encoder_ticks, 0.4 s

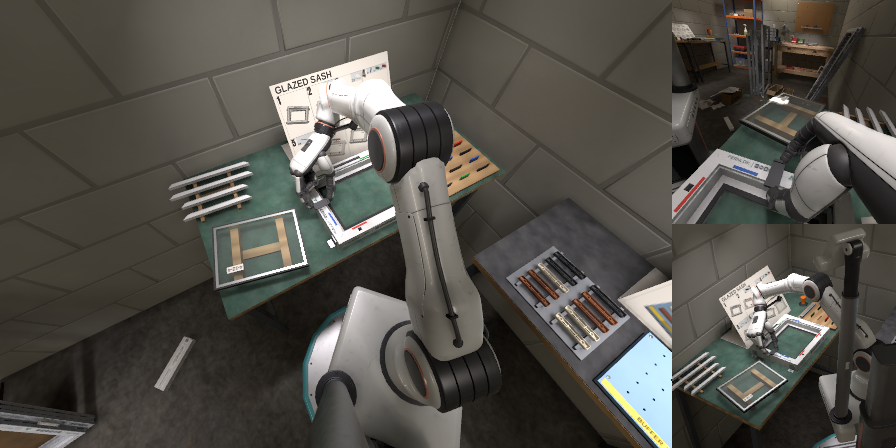R joints -35 48 72 -9 119 -140, 404 367 65, -35 -35 -87, -74 67 3, 28, tips 21 33 176, 22 101 178, 9 64 89, -14 60 80, -31 60 72. Torso joints 470. Base. Camera 4 179 698, 46 15 -87, 32 -95 0
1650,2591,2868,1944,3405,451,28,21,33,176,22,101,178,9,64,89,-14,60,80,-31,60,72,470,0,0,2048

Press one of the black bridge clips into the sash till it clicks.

1667,2488,2973,2042,3264,622,13,22,44,174,23,90,176,9,64,89,-15,61,79,-30,59,72,470,0,0,2048
